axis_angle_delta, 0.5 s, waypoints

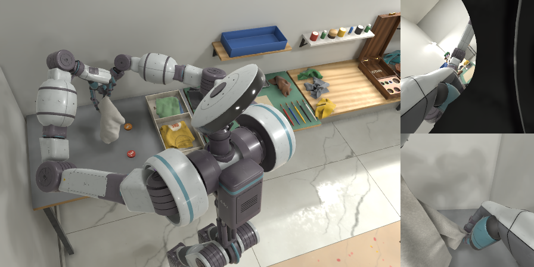R 783 128 208, -42 30 -86, 57 82 1, 0, tips 20 53 153, 31 67 156, 5 57 153. L 678 121 396, 7 -22 -97, 40 90 -18, 0, tips 20 -47 154, 30 -63 155, 6 -60 153. Base. Camera -381 511 1531, 45 -42 -78, -58 -81 10

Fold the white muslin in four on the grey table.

right position: 0.7 -0.6 4.5; rotation: -0.56 -0.82 0.11 8.9; thumb: 0.5 3.0 -1.4; index: -0.3 -2.3 -1.0; middle: 0.1 -0.7 -0.4
left position: -4.8 1.0 -0.5; rotation: -0.09 -0.94 -0.32 5.3; thumb: 0.6 -3.4 -1.5; index: -0.2 2.4 -1.1; middle: 0.1 0.8 -0.4
base: 0.0 0.0 0.0
